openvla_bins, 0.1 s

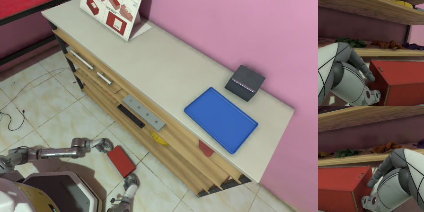R -216 507 1239, -32 -33 89, 77 -64 4, 9, tips 16 32 134, 17 68 135, 7 47 81, -11 44 72. L -380 338 1329, 65 67 37, -70 71 -8, 10, tips 15 -32 134, 17 -68 135, 6 -48 80, -11 -44 71. Base. Camera 1372, 9 -53 -84

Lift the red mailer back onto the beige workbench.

127 128 128 128 128 128 23 128 128 128 128 128 128 128 128 128 128 128 128 129 129 127 128 128 128 23 128 128 128 128 128 128 128 128 128 128 128 128 128 128 128
